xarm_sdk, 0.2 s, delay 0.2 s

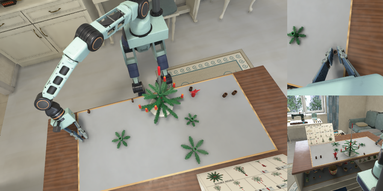R 590 -485 45, 46 17 -87, 34 -94 0, 18. Camera 842 -82 849, -44 -1 -90, 23 97 -13
arm.set_servo_cartesian([589.9, -484.8, 45.0, -180.0, -29.3, 19.8])
arm.set_gripper_position(108)

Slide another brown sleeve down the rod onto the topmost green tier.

arm.set_servo_cartesian([584.8, -451.2, 105.4, -179.9, -29.3, 18.8])
arm.set_gripper_position(0)
